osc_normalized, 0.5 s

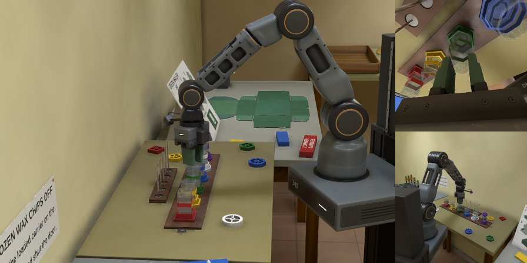R 472 -101 107, 1 0 -100, -81 -59 0, 24. Base. Camera 955 1569 758, -27 -91 -31, -95 30 -3

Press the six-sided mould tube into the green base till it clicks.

[0.001, 0.000, 0.129, 0.000, 0.000, 0.000, 0.48, 0.000, 0.000, 0.000]
